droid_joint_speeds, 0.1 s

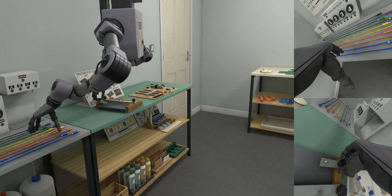R joints -36 55 124 59 -43 -29, 300 -357 74, 0 -2 -100, 67 74 -2, 27, tips 15 26 124, 22 68 125, 5 68 125, -11 40 66, -27 37 59. L joints -47 62 130 7 -43 56, 321 389 133, 0 0 -100, -100 0 0, 96, tips 15 12 123, 26 -105 124, 5 -106 125, -16 -106 122, -40 -102 103. Torso joints 638. Base. Camera -267 1375 541, 11 -96 -26, -99 -10 -4

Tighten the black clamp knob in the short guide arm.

[0.97, -0.40, -0.51, 0.96, -1.90, -2.28, 0.71, 0.000, 0.000, 0.000, 0.000, 0.000, 0.000, 0.000, 0.000, 0.000, 0.000, 0.000, 0.000, 0.000, 0.000, 0.000, -0.04, 0.06, -0.01, -0.04, 0.03, 0.09, 0.00, 0.000, 0.000, 0.000, 0.000, 0.000, 0.000, 0.000, 0.000, 0.000, 0.000, 0.000, 0.000, 0.000, 0.000, 0.000, 0.000, 0.000, 0.000, 0.00]
